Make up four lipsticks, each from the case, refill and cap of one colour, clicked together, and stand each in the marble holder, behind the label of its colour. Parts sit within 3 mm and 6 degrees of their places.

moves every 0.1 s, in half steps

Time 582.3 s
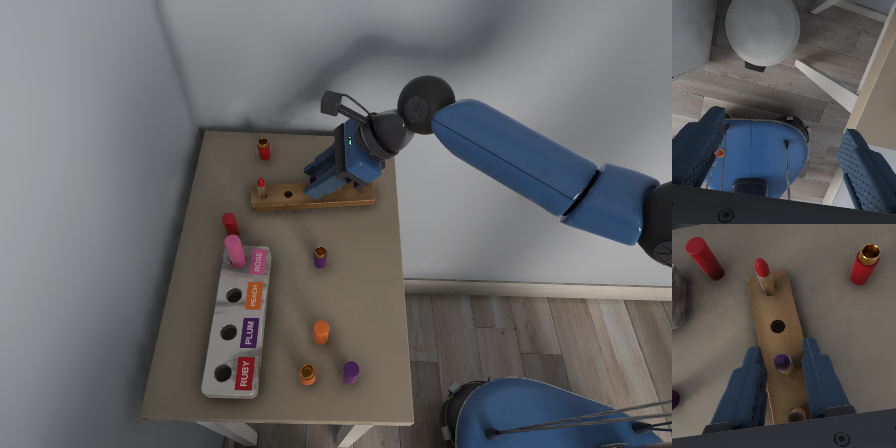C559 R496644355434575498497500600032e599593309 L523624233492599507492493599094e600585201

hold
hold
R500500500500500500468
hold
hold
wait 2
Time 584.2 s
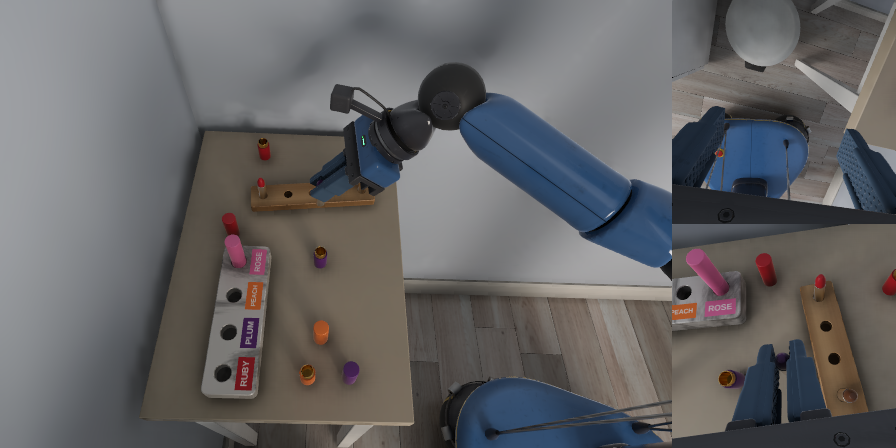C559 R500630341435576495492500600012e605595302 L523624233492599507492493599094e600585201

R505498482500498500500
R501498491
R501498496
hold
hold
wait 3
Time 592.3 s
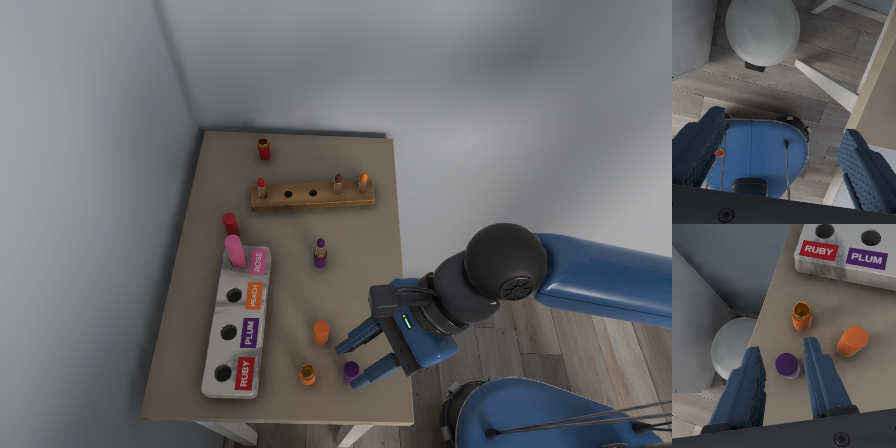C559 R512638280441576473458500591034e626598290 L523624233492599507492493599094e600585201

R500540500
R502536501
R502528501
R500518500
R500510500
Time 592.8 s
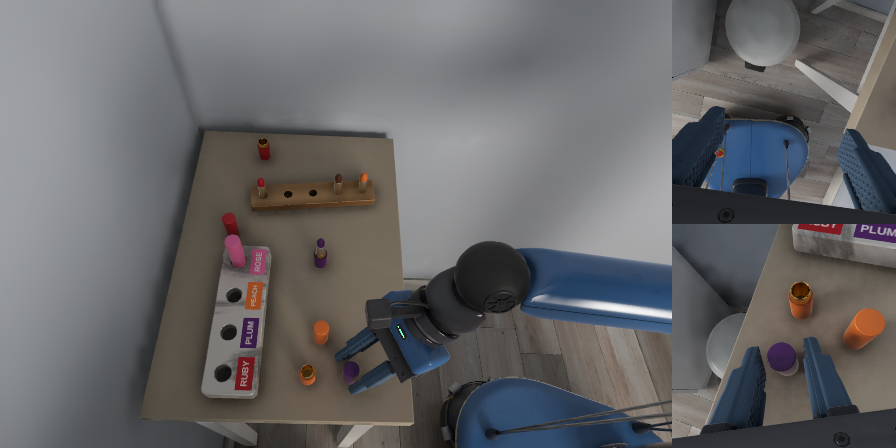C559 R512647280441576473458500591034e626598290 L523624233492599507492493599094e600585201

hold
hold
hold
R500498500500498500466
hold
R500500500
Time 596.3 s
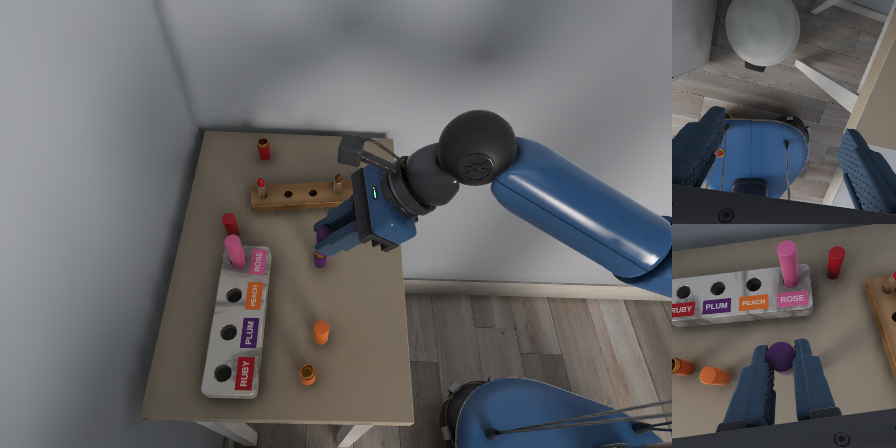C559 R502626320435576494491500600020e613598295 L523624233492599507492493599094e600585201

R497510527
R498510513
R498514506
R499526502
R500536500
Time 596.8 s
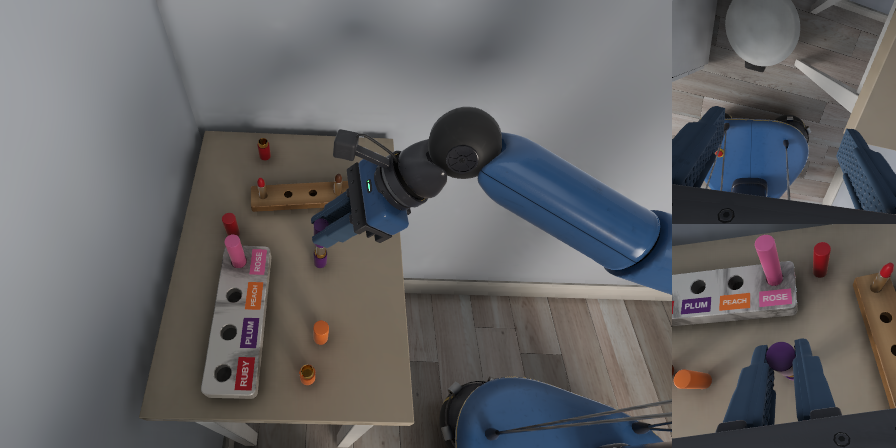C559 R501631323435576494491500600020e612597296 L523624233492599507492493599094e600585201

R500536500
R500528500
R503520499
R503512499
R500506500
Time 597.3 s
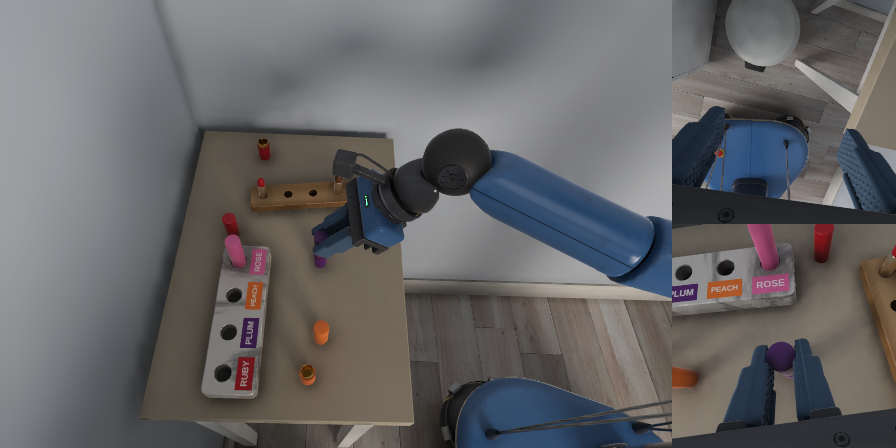C559 R501638323435576494491500600020e613597295 L523624233492599507492493599094e600585201

hold
hold
hold
R501506498
R503514499501500498500
R502518501501500496500
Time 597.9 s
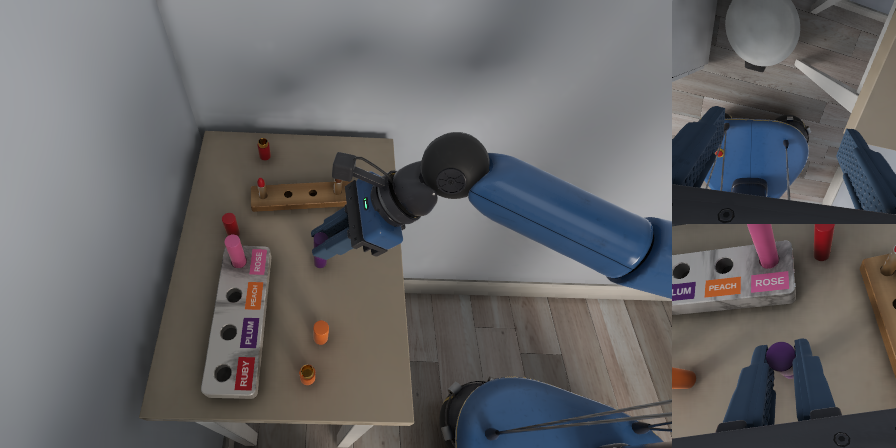C559 R501639323435576494491500600020e613597295 L523624233492599507492493599094e600585201

R503524499
R503530499500502493500
R503534499
R503534499
hold
hold
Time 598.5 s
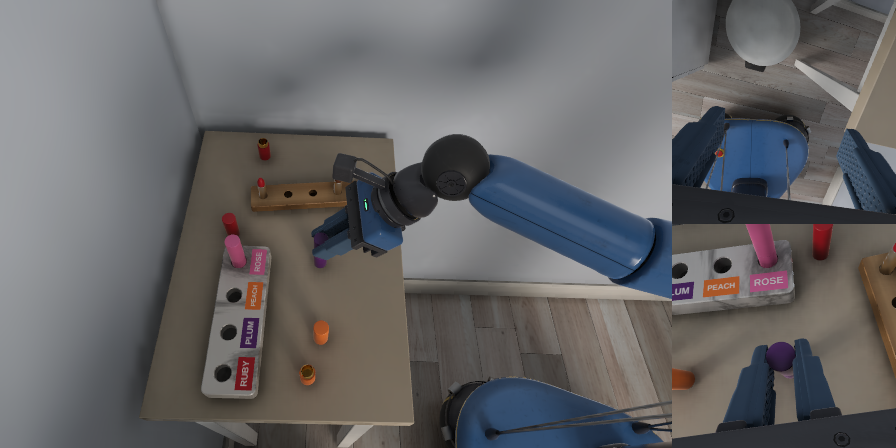C559 R501639323435576495492500600020e612597295 L524624233492599507492492599094e600585201

R503518499499498494500
R500498500498498499500
R500466500
R498434496
R482430476502492501500
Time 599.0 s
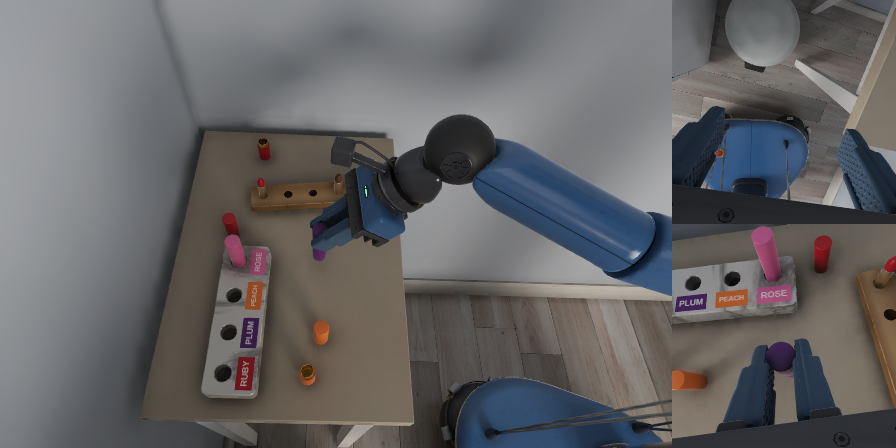C559 R500630323435576494491500600020e612597296 L523624233492599507492493599094e600585201

R460446455502486501500
R444472439500482500500
R436494434498478499500
R440506439500480500500
R449508447499484502500
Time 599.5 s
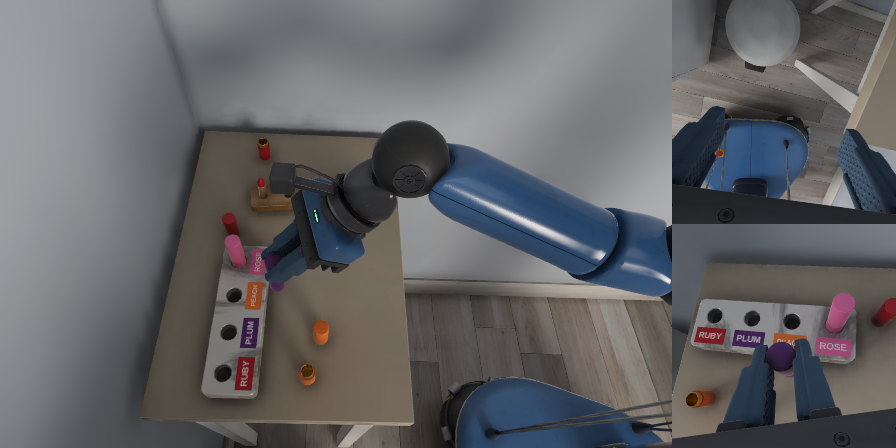C559 R485626306438576483473500596020e599595297 L523624233492599507492493599094e600585201

R465508458499488502500
R477504470500492500500
R487504484500494500500
R493502496
hold
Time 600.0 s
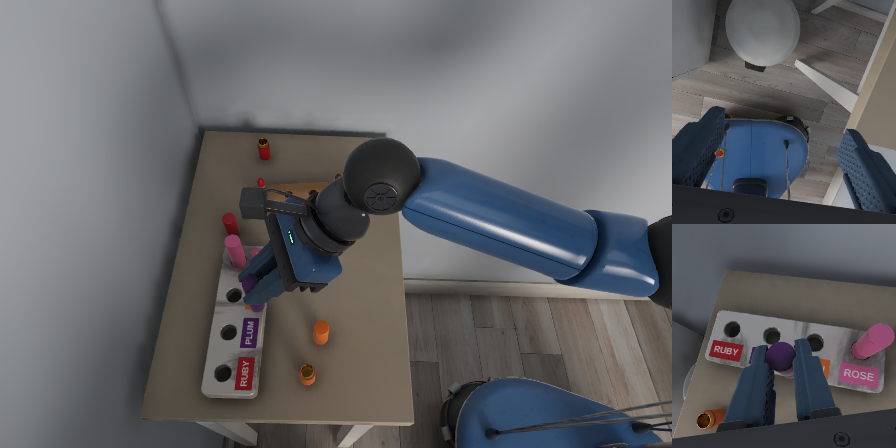C559 R480628301439576479467500595020e594593297 L523624233492599507492493599094e600585201

R500500500
hold
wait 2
R491500492
R481500482
R470502473
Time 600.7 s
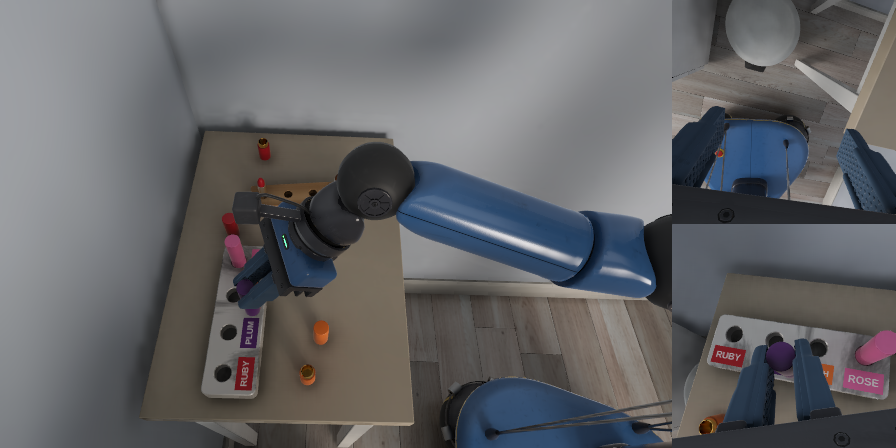C559 R478628299439576479468500595020e592592296 L523624233492599507492493599094e600585201

R464504467
R470506473
R479506481
R489510491
R496512495
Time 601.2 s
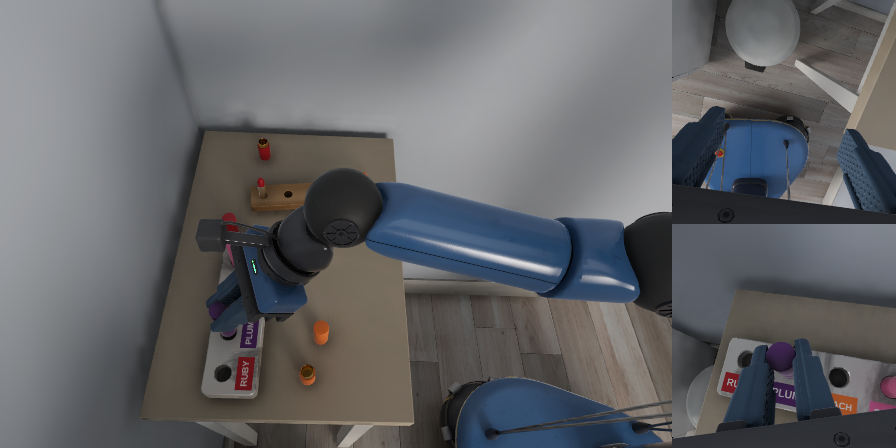C559 R470630293439576479468500595020e586590295 L523624233492599507492493599094e600585201

R498516499
R500522500
R502522501
R502518501
R500512500
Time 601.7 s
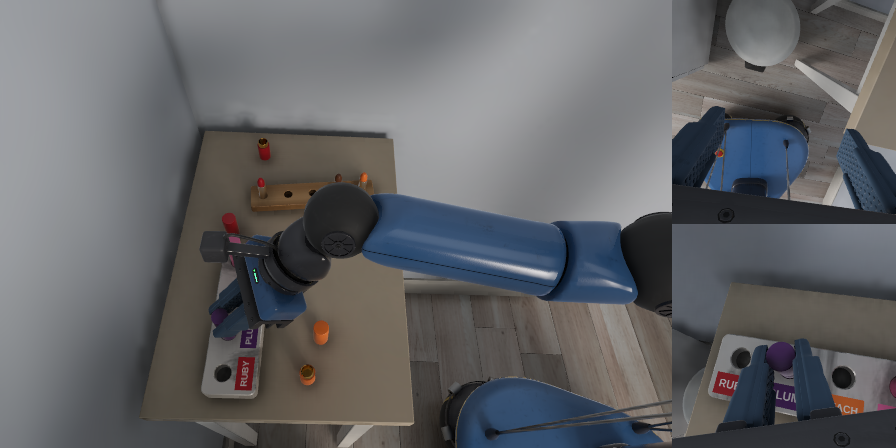C559 R470635293439576479468500595020e586590295 L523624233492599507492493599094e600585201

R500508500
hold
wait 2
R500502500500500500512
hold
hold
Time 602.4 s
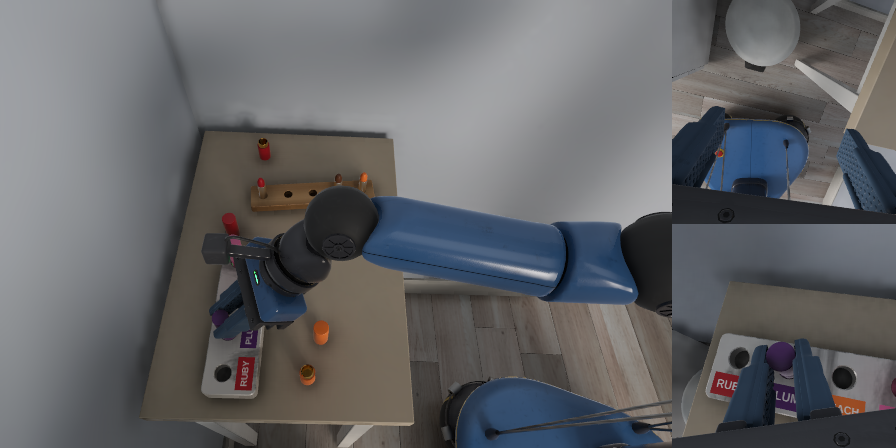C559 R470636293438576479468500595020e586590295 L523624233492599507492493599094e600585201

hold
R500502500
hold
R503490499
R503478499
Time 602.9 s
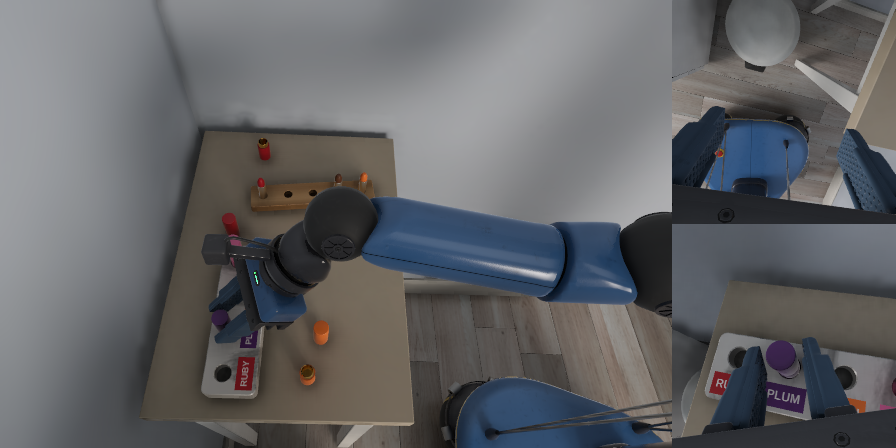C559 R470636293438576479468500595032e586590295 L523624233492599507492493599094e600585201

R502460504500504500500
R505438511500508500500
R519436529500514500500
R538452554501516498500
R554472571499516497500
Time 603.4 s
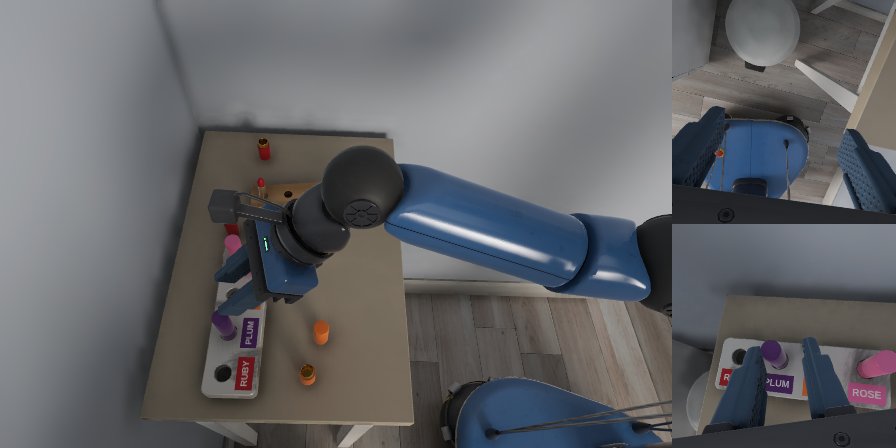C559 R475622299437576485476500597032e590592296 L523624233492599507492493599094e600585201

R559488582500518500500
R560498583500518500500
R560500583500518500500
R559500582500518500500
R559502582500518500500
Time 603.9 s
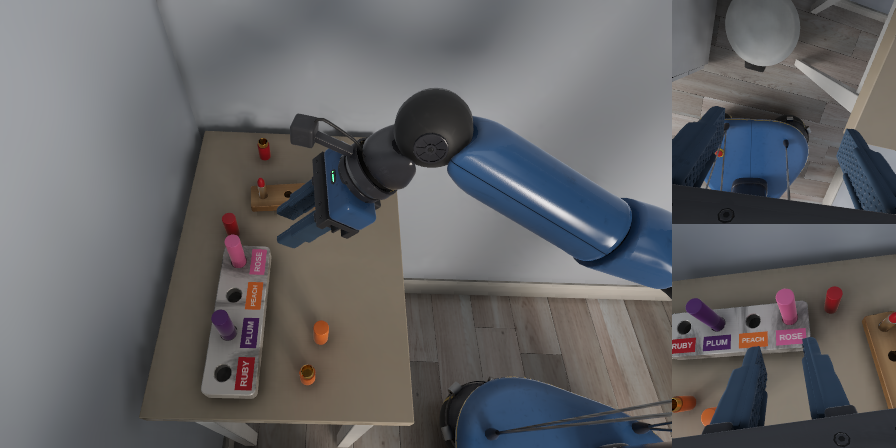C559 R492621322435576495493500600032e603595298 L523624233492599507492493599094e600585201

R560500583501518498500
R561500581501518498500
R560506580500518500500
R560516580500518500500
R554526574501516498500
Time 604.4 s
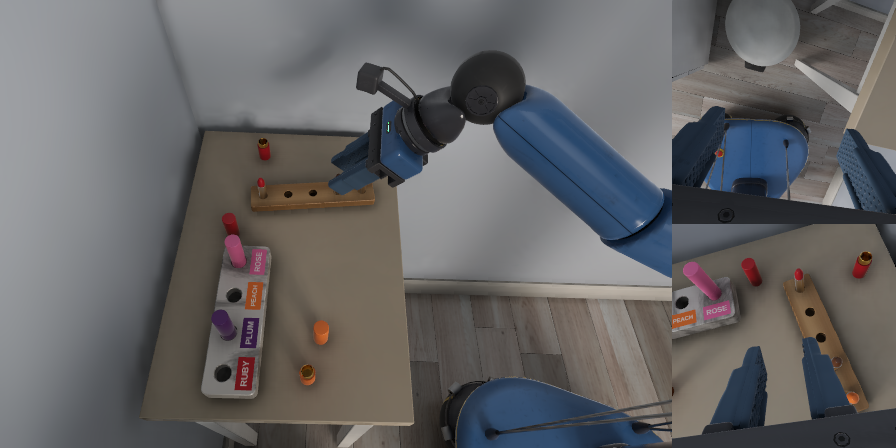C559 R508623345436576506510501599032e611597299 L523624233492599507492493599094e600585201

R545534563501514498500
R534536546500512500500
R524532533500510500500
R516522520503508499500
R508512510
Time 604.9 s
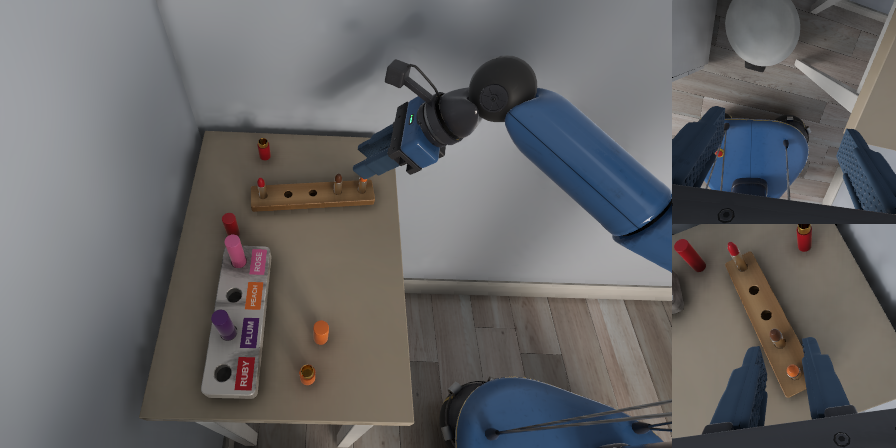C559 R517631357437576513521500598032e615598298 L523624233492599507492493599094e600585201

hold
R500500500
hold
hold
R500512500
R500526500
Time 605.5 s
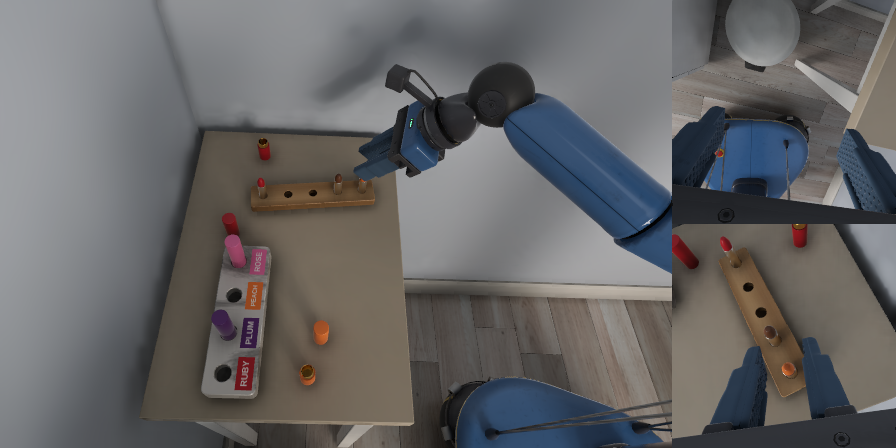C559 R517633357437577514521499598032e615598298 L523624233492599507492493599094e600585201

R500538500
R500540500
R501536498
R501528498
R500518500
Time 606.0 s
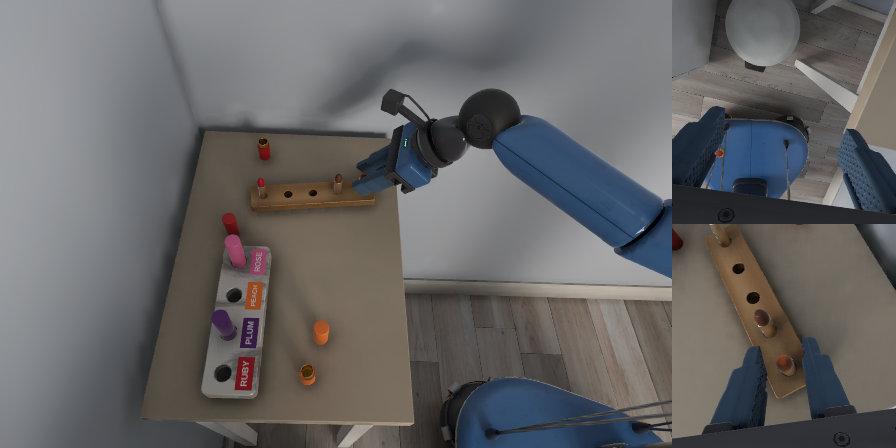C559 R517643357437577514521500598032e616598298 L523624233492599507492493599094e600585201

R500508500
hold
hold
R500500500
hold
R500500500500500500468
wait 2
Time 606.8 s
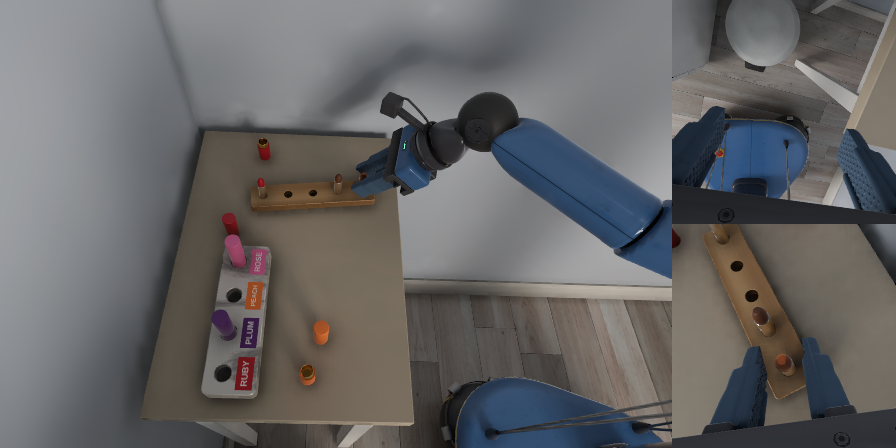C559 R517644357437577514521499598025e615598298 L523624233492599507492493599094e600585201

hold
hold
hold
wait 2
R500484500
R499468497500498500500
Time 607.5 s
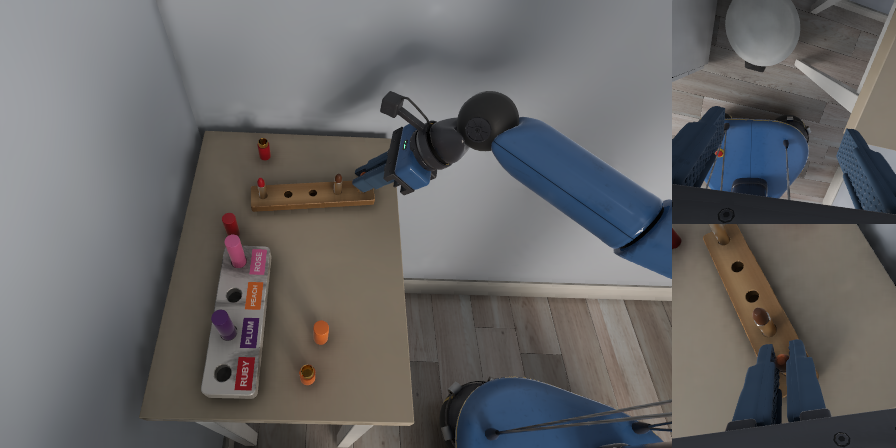C559 R517643357437577514521499598011e615598298 L523624233492599507492493599094e600585201

R495454478500490500500
R488450456498482499500
R480462432498478499500
R474476413499474502500
R473488403499474502500
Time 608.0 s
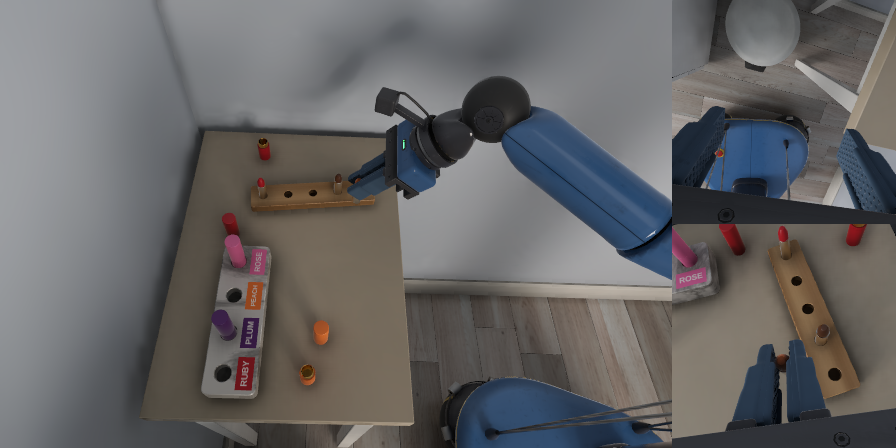C559 R513632343436577503505500600011e616598296 L523624233492599507492493599094e600585201

R473494403500474500500
R474494401500474500500
R476494402499472502500
R475496404497472501500
R475496404498474499500
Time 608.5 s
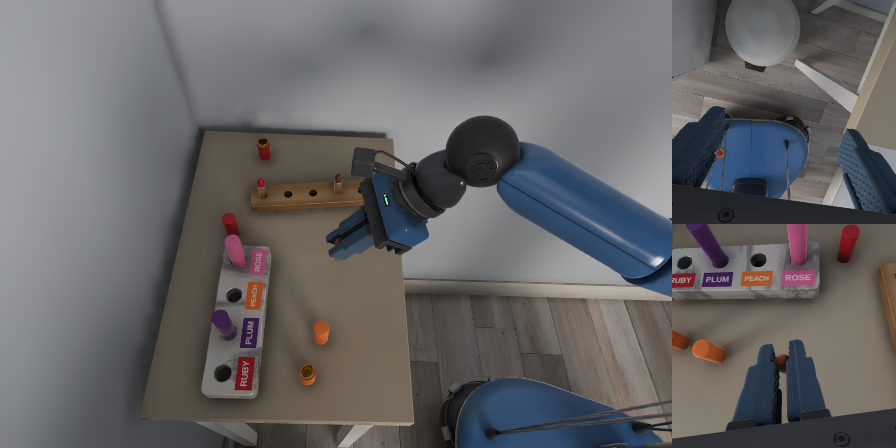C559 R506631316437577487479500598011e616598294 L523624233492599507492493599094e600585201

R476496410500476500500
R479496419499478502500
R482494433499482502500
R486494448500486500500
R492496466500490500500
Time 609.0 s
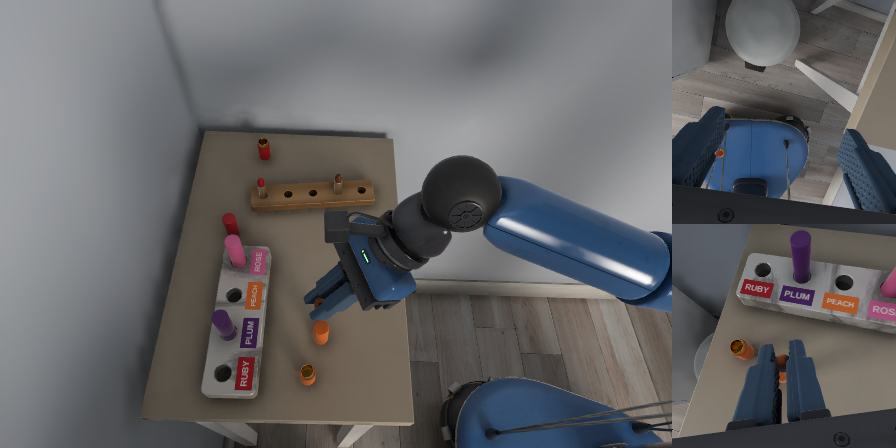C559 R500630295441577475461500592011e612598293 L523624233492599507492493599094e600585201

R495498478498492499500
R496500488
R499500494
hold
R500498500
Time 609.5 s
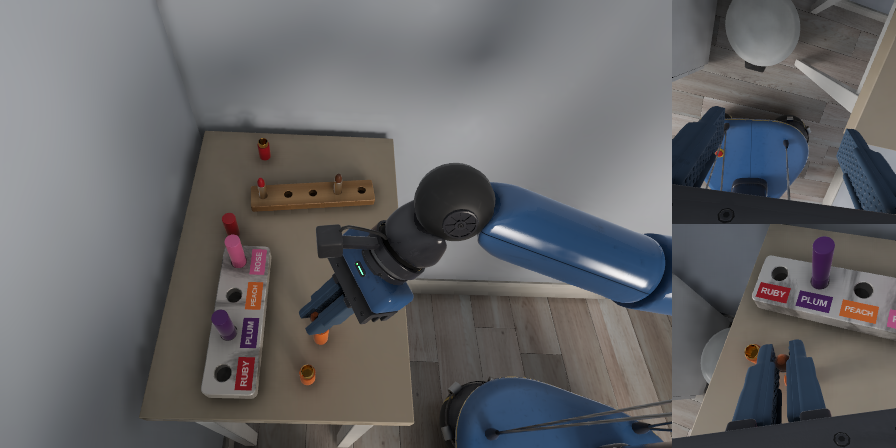C559 R499630291442577473458501591011e611597293 L523624233492599507492493599094e600585201

hold
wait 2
R499500487
R496500473
R493502460
R493506452
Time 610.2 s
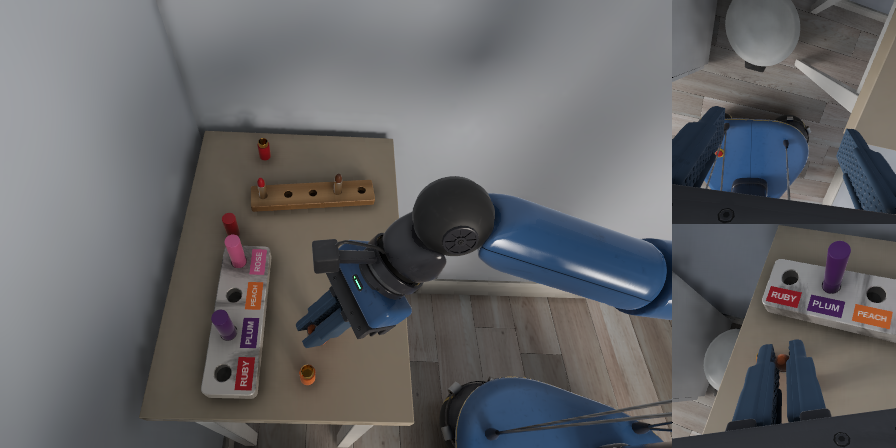C559 R498630286442577473458501591011e611597292 L523624233492599507492493599094e600585201

R494508458
R497510472
R498512484
R499516494
R500514500
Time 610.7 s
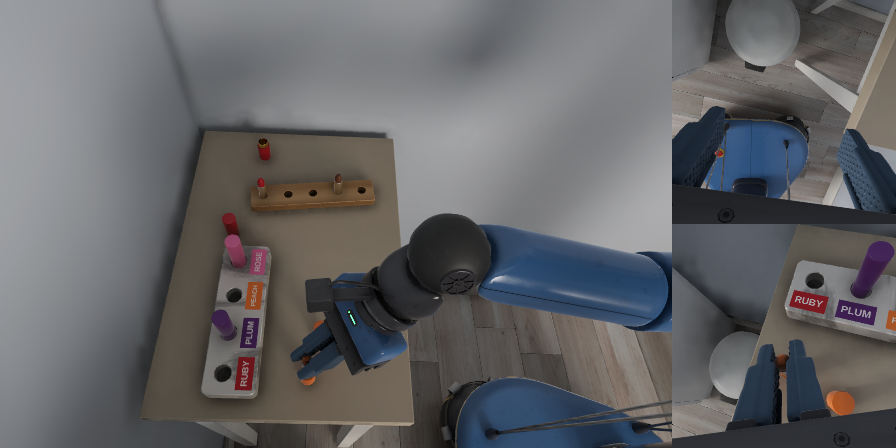C559 R497633279442577473458501591011e611597291 L523624233492599507492493599094e600585201

R500512500
R500512500502500501500
R500508500
hold
hold
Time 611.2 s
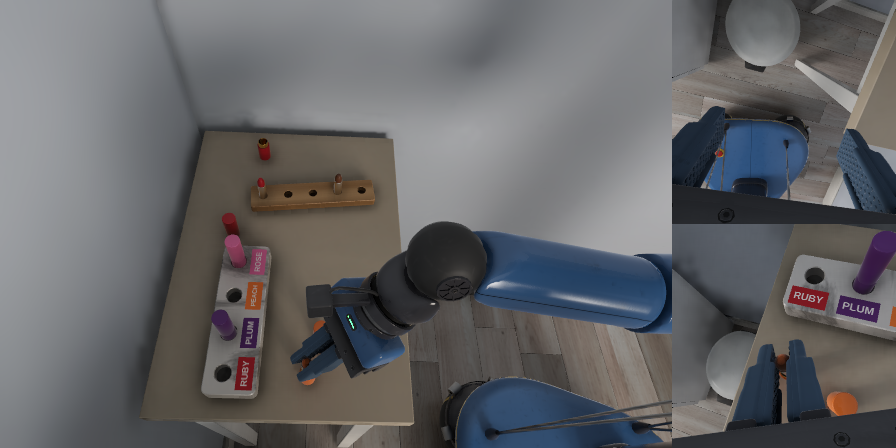C559 R497636279442577473458500591011e611597291 L523624233492599507492493599094e600585201

hold
R500508500
R500516500
R500520500
R503520499
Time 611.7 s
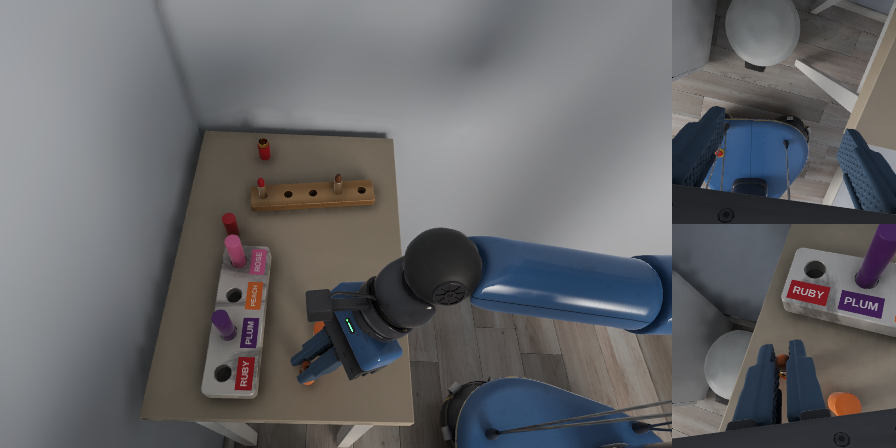C559 R497640279442577473458500591011e611597291 L523624233492599507492493599094e600585201

R503522499499500497500
R502520501501500496500
R502524501
R502528501502500494500
hold
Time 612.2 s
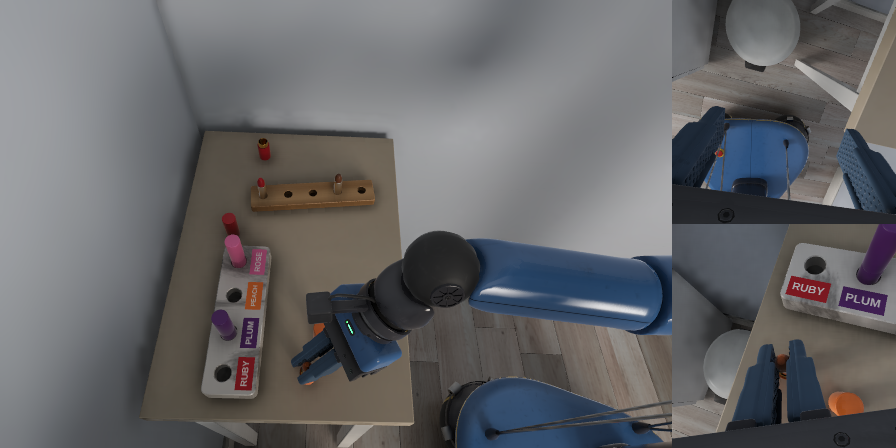C559 R497641279442577473458500591012e611597291 L524624233492599507492492599094e600585201

R503528499502500494500
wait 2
R503514499499500497500
R501500498498500499500
R501488498
R500478500
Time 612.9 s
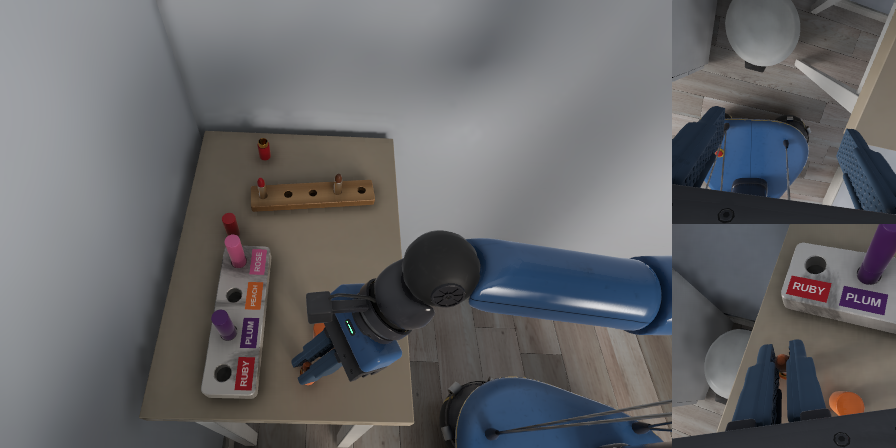C559 R497640279442577473458500591012e611598291 L523624233492599507492493599094e600585201

R500476500
R503484499
hold
hold
hold
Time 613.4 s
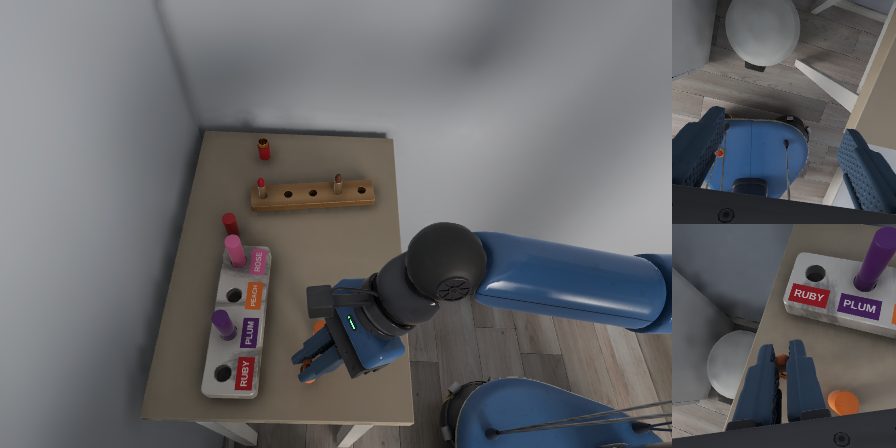C559 R497637279442577473458500591012e611597291 L523624233492599507492493599094e600585201

R500510500
R500520500
R500518500
R500512500
R500506500
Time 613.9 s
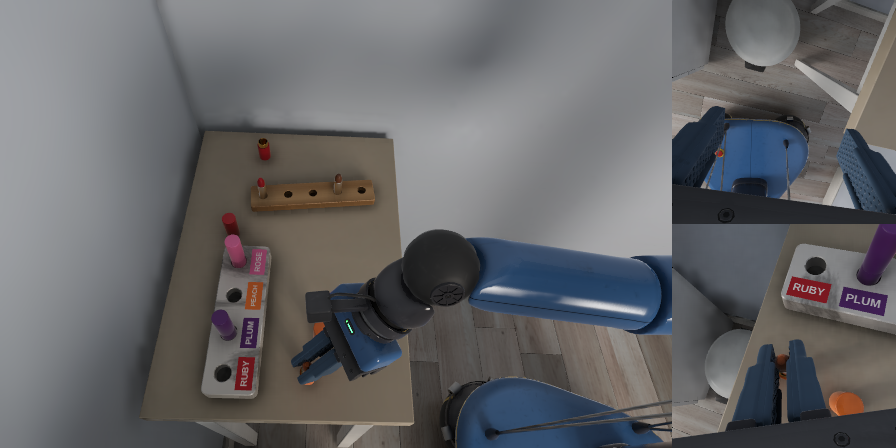C559 R497640279442577473458500591012e611597291 L523624233492599507492493599094e600585201

hold
hold
R500500500500500500522
hold
hold
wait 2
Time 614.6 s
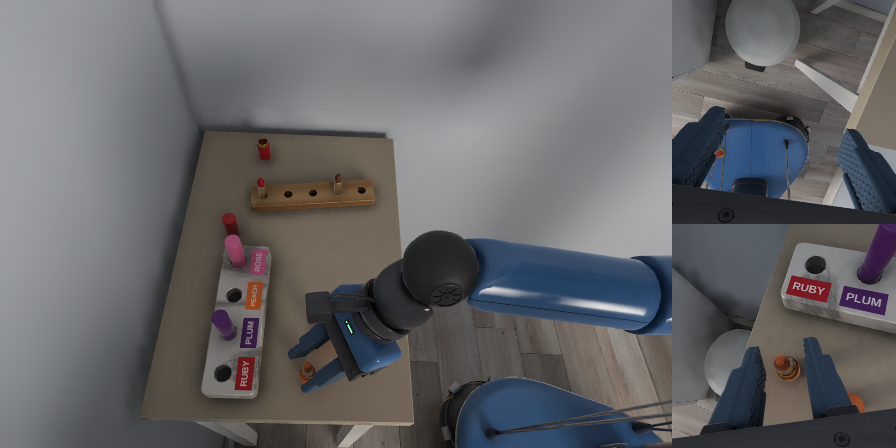C559 R497641279442577473458500591034e611597291 L523624233492599507492493599094e600585201

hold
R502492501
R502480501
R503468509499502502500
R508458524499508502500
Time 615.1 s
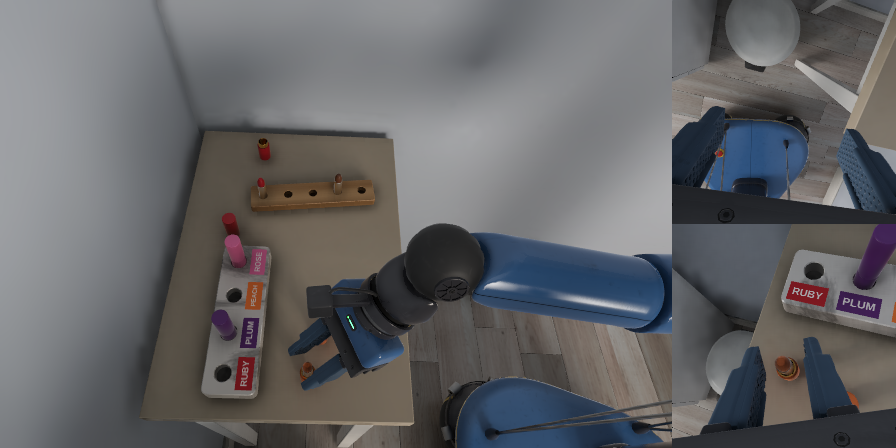C559 R497637280441576473459500591034e612597291 L523624233492599507492493599094e600585201

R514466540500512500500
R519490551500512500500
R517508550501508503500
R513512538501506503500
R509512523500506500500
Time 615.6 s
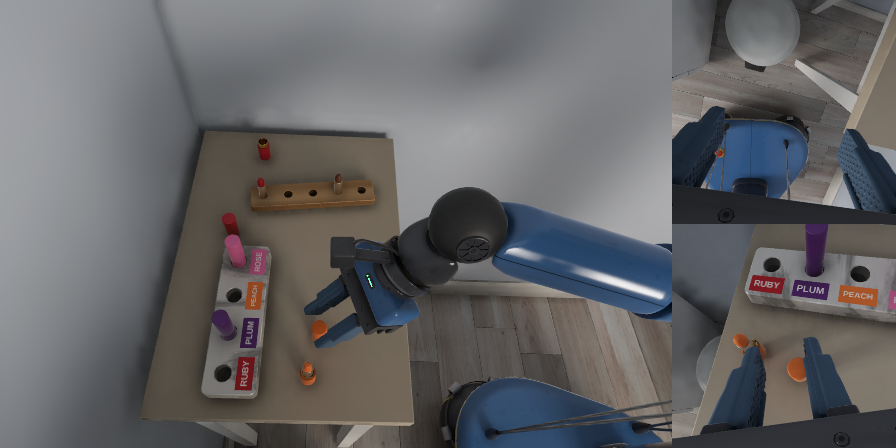C559 R502634292438575478467500594034e617598292 L523624233492599507492493599094e600585201

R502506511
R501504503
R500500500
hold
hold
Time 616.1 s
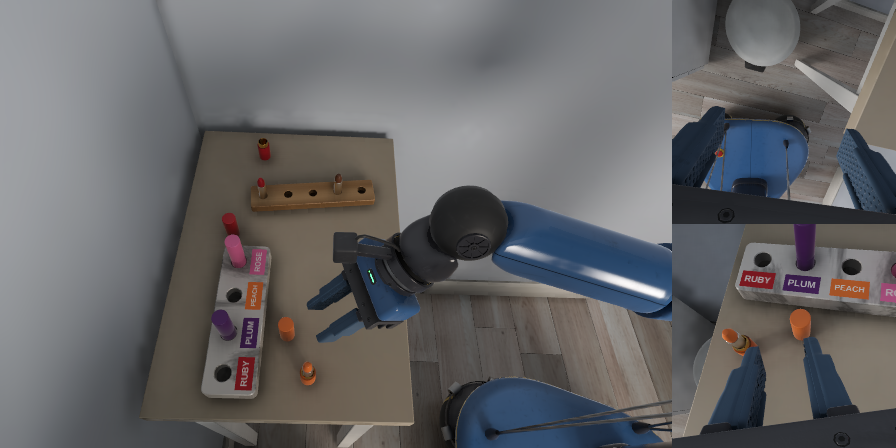C559 R502635293438576479468500595034e617598292 L523624233492599507492493599094e600585201

hold
R492500502
R480500501
R465500503
R455500503
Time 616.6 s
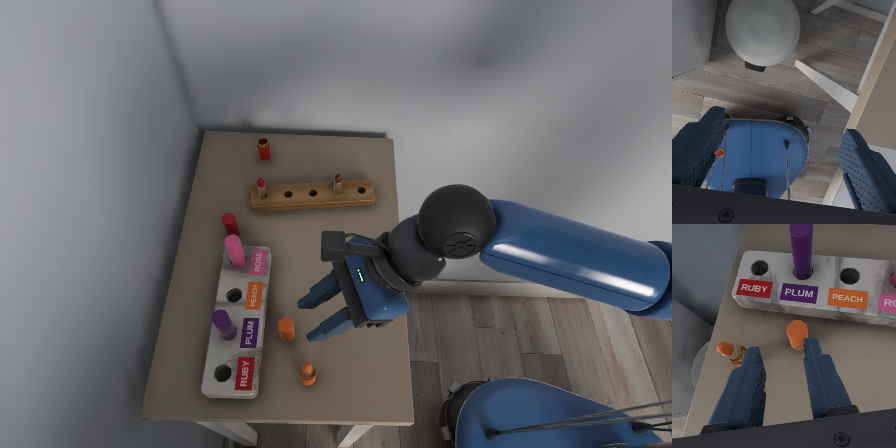C559 R498635294438576479468500595034e613598292 L523624233492599507492493599094e600585201

R457498503
R469500503
R482500502
R493498500
hold
